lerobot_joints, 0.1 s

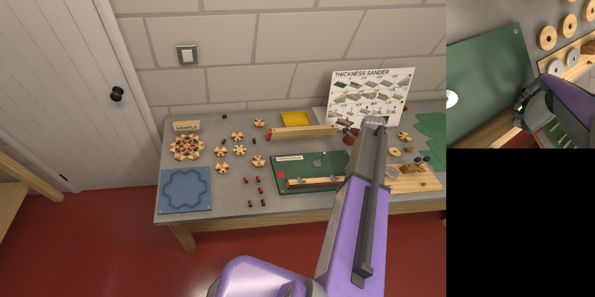R joints 13 81 241 -15 -103 30, 639 -168 47, -74 30 -61, 30 -66 -69, 9, tips 15 28 122, 15 68 123, 6 36 87, -8 31 78, -18 33 70. Torso joints 699. Base. Camera 27 195 831, 57 20 -80, 33 -94 0
{"j1.pos": 13.5, "j2.pos": 81.4, "j3.pos": 240.7, "j4.pos": -14.6, "j5.pos": -102.8, "j6.pos": 29.9, "grip.pos": 10, "thumb_x.pos": 14.7, "thumb_y.pos": 27.6, "thumb_z.pos": 121.6, "index_x.pos": 15.1, "index_y.pos": 67.9, "index_z.pos": 122.7, "middle_x.pos": 5.9, "middle_y.pos": 35.9, "middle_z.pos": 86.8, "ring_x.pos": -8.5, "ring_y.pos": 31.1, "ring_z.pos": 78.5, "little_x.pos": -18.3, "little_y.pos": 32.5, "little_z.pos": 70.1, "t1.pos": 699.1, "forward.pos": 0.0, "left.pos": 0.0, "turn_left.pos": 0.0}

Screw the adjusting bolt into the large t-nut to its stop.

{"j1.pos": 14.1, "j2.pos": 81.3, "j3.pos": 246.0, "j4.pos": -13.1, "j5.pos": -103.8, "j6.pos": 28.8, "grip.pos": 3, "thumb_x.pos": 14.7, "thumb_y.pos": 31.5, "thumb_z.pos": 121.6, "index_x.pos": 15.6, "index_y.pos": 63.3, "index_z.pos": 122.1, "middle_x.pos": 5.8, "middle_y.pos": 36.2, "middle_z.pos": 87.2, "ring_x.pos": -8.7, "ring_y.pos": 30.9, "ring_z.pos": 77.4, "little_x.pos": -17.7, "little_y.pos": 32.6, "little_z.pos": 70.0, "t1.pos": 699.1, "forward.pos": -0.1, "left.pos": 0.0, "turn_left.pos": 0.0}
